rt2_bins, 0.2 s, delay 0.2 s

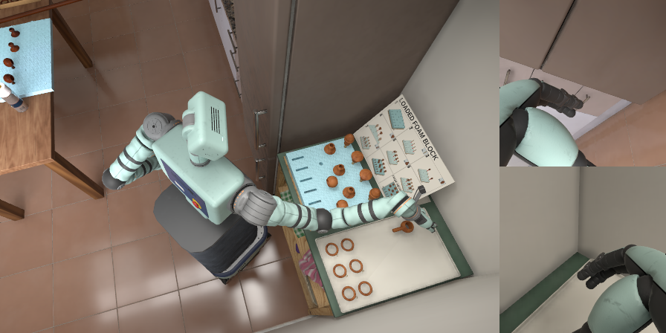R 488 -677 1045, 64 -5 -77, -23 -97 -13, 67, tips 13 -1 104, 20 79 106, 5 79 105. L 83 382 693, 17 29 -94, -98 8 -16, 81, tips 13 10 103, 18 -89 104, 3 -90 105. Base. Camera -176 -468 2216, 28 31 -91, 70 -71 -3

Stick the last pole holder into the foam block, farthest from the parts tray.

0 131 125 107 133 133 130 41 128 128 128 128 128 128 128 128 128 128 128 128 128 128 128 0 128 128 128 128 128 128 128 128 128 128 128 128
